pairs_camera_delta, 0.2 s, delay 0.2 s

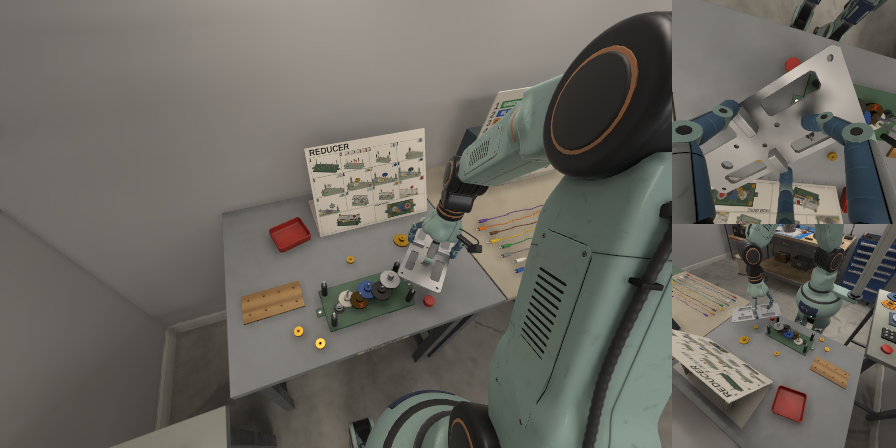R 253 82 696, -4 71 70, -100 -2 -4, 90, tips 0 -63 146, 26 15 144, -55 36 146. Base. Camera 715, 0 -65 -76

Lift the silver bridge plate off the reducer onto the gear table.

position x=+68 y=+10 z=+32 rotation rx=-0.2 ry=-9.2 rz=-10.8 grip=-15 thumb thumb_x=+1 thumb_y=+23 thumb_z=-1 index index_x=+0 index_y=+0 index_z=+0 middle middle_x=+22 middle_y=-31 middle_z=-2 | base forward=+0 left=+0 turn_left=+0.0
